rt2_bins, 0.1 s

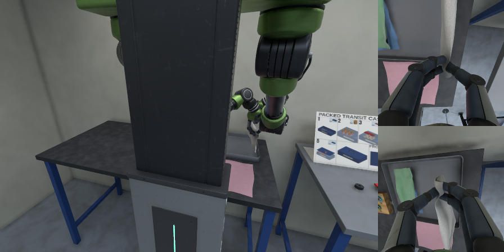R 706 -233 161, 20 24 -95, 5 -97 -23, 0, tips 0 -12 144, 12 3 145, -12 1 145. L 510 -230 162, 15 -7 -99, -1 -100 7, 0, tips 0 14 145, 12 1 146, -12 0 146. Base. Camera -477 -129 577, 89 26 -38, 28 -96 1

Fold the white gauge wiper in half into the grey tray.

0 132 125 122 128 128 128 255 128 128 128 128 128 128 128 128 128 131 126 122 128 128 128 255 128 128 128 128 128 128 128 128 128 128 128 128
